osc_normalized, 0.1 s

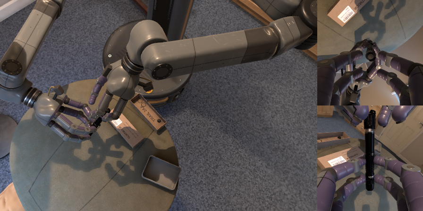R 647 294 101, -31 88 -37, 74 46 48, 11, tips 22 -15 175, 22 15 175, -22 16 175, -22 -18 175. L 596 298 192, 59 -14 -79, 61 72 34, 31, tips 22 25 176, 22 -25 176, -22 -25 176, -22 25 176. Camera 731 563 894, -35 -19 -92, -67 74 10

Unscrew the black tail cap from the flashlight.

[0.000, 0.000, 0.000, 0.000, 0.000, 0.000, 1.00, 0.000, 0.000, 0.000, 0.000, 0.000, 0.000, 0.000, 0.000, 0.000, 0.000, 0.000, 0.000, -0.021, -0.011, -0.012, 0.177, -0.042, -0.240, 0.59, 0.000, 0.000, 0.000, 0.000, 0.000, 0.000, 0.000, 0.000, 0.000, 0.000, 0.000, 0.000]
